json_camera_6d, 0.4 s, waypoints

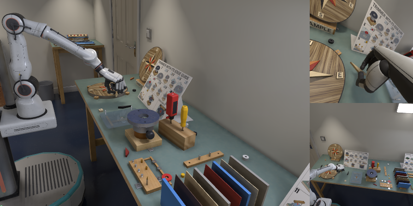R -251 -55 1472, 4 91 41, 100 -1 -7, 0, tips 24 50 154, 26 81 157, 9 62 97, -14 59 86, -31 57 78. Base. Camera 1434, 4 -91 -41
{"arm": {"position": [-0.251, -0.055, 1.472], "rotation": [0.057, -0.411, 0.910, 0.998, -0.012, -0.067], "gripper": 0.000, "thumb": [0.024, 0.050, 0.154], "index": [0.026, 0.081, 0.157], "middle": [0.009, 0.062, 0.097], "ring": [-0.014, 0.059, 0.086], "little": [-0.031, 0.057, 0.078]}, "base": [0.000, 0.000, 0.000]}

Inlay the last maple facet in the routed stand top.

{"arm": {"position": [-0.279, -0.098, 1.559], "rotation": [0.480, -0.341, 0.808, 0.877, 0.153, -0.456], "gripper": 0.000, "thumb": [0.024, 0.052, 0.154], "index": [0.026, 0.079, 0.156], "middle": [0.009, 0.062, 0.098], "ring": [-0.014, 0.059, 0.086], "little": [-0.030, 0.057, 0.078]}, "base": [0.000, 0.000, 0.000]}
